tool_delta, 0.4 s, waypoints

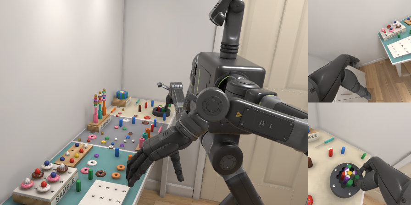R 128 647 1752, -23 96 15, 21 -10 97, 6, tips 16 32 125, 16 61 126, 7 45 63, -10 43 56, -22 42 51. L 33 391 574, 0 100 0, 100 0 8, 96, tips 15 12 123, 21 -106 124, 4 -106 125, -13 -107 122, -28 -104 102. Base. Camera 1503, 2 33 94, 100 -7 0

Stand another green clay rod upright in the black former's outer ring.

R500500501500500500506t500496500i499504500m500500500r500499500l500500500 L500500500 B500500500
